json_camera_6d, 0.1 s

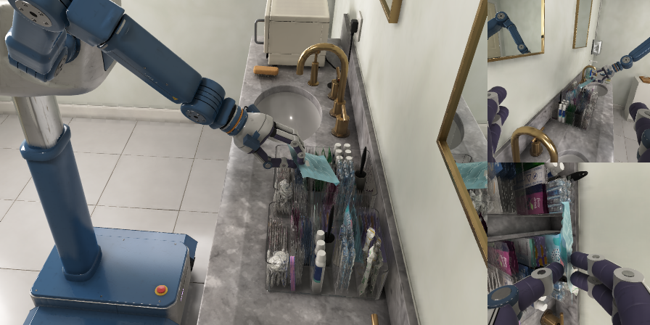R 109 -8 983, 80 47 38, 60 -61 -52, 6, tips 0 -14 146, 12 9 147, -12 9 146. L 128 -579 1418, 24 65 -72, -97 13 -21, 126, tips 0 75 145, 12 -74 147, -12 -74 147. Camera 845, 0 -79 -62
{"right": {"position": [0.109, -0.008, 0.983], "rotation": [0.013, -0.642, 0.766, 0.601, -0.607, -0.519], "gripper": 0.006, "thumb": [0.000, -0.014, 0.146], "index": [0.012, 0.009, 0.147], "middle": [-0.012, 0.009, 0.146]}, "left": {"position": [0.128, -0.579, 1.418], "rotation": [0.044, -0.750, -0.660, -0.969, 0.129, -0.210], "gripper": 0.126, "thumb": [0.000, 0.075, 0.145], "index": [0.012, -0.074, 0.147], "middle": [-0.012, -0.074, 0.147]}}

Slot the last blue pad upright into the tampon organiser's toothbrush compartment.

{"right": {"position": [0.112, -0.008, 0.982], "rotation": [0.010, -0.641, 0.767, 0.611, -0.604, -0.512], "gripper": 0.000, "thumb": [0.000, -0.004, 0.142], "index": [0.012, -0.001, 0.143], "middle": [-0.012, 0.003, 0.144]}, "left": {"position": [0.128, -0.579, 1.418], "rotation": [0.044, -0.750, -0.660, -0.969, 0.128, -0.211], "gripper": 0.126, "thumb": [0.000, 0.075, 0.145], "index": [0.012, -0.074, 0.147], "middle": [-0.012, -0.074, 0.147]}}
